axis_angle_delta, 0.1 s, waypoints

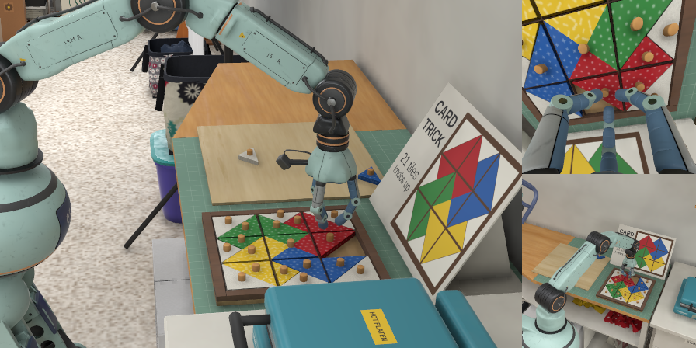R 600 -214 65, 0 -1 -100, 66 75 0, 23, tips 0 -20 146, 17 9 147, -17 9 146. Base. Camera 249 -1655 842, 14 90 -42, 99 -14 2

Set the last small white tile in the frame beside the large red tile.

position: -0.8 3.7 1.0; rotation: 0.27 0.95 -0.14 0.1; gripper: 2.3; thumb: 0.0 0.0 0.0; index: 0.0 0.0 0.0; middle: 0.0 0.0 0.0
base: 0.0 -0.1 0.0
